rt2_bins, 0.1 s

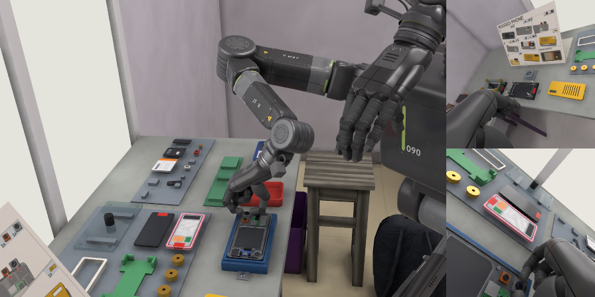R 408 -234 29, 1 1 -100, 70 -71 -1, 6, tips 17 32 107, 18 60 108, 6 45 63, -10 43 56, -22 42 51. L 397 96 343, 0 0 -100, -100 0 0, 96, tips 15 12 123, 21 -106 124, 4 -106 125, -13 -107 122, -28 -104 102. Base. Camera 915 527 660, -46 -77 -45, -84 54 -7

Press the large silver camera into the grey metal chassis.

0 128 128 128 128 128 128 255 128 128 128 128 128 128 128 128 128 128 128 128 128 128 128 128 128 128 128 128 128 0 128 128 128 128 128 128 128 128 128 128 128 128 128 128 128 128 128 128
